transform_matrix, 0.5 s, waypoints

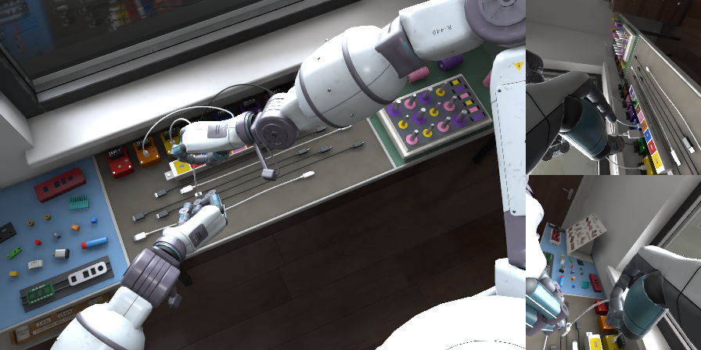R 616 122 271, 16 31 -94, 44 83 35, 0, tips 24 50 134, 28 65 136, 9 56 79. L 538 147 210, 74 -6 -67, -4 99 -13, 14, tips 21 -34 153, 23 -82 155, 9 -55 93. Base. Camera 148 151 1299, 34 -14 -93, -39 -92 0
right matrix: -0.886 0.436 0.155 0.616 0.463 0.830 0.311 0.122 0.006 0.347 -0.938 0.271; gripper: 0.000; thumb: 0.024 0.050 0.134; index: 0.028 0.065 0.136; middle: 0.009 0.056 0.079
left matrix: -0.675 -0.037 0.737 0.538 -0.123 0.990 -0.063 0.147 -0.727 -0.134 -0.673 0.210; gripper: 0.014; thumb: 0.021 -0.034 0.153; index: 0.023 -0.082 0.155; middle: 0.009 -0.055 0.093
base: 0.000 0.000 0.000

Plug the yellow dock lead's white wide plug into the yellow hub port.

right matrix: -0.887 0.436 0.155 0.616 0.462 0.830 0.311 0.122 0.007 0.348 -0.938 0.271; thumb: 0.025 0.061 0.128; index: 0.030 0.055 0.130
left matrix: -0.678 -0.038 0.734 0.549 -0.122 0.991 -0.062 0.143 -0.725 -0.131 -0.676 0.196; gripper: 0.015; thumb: 0.022 -0.033 0.153; index: 0.023 -0.084 0.154; middle: 0.009 -0.054 0.092
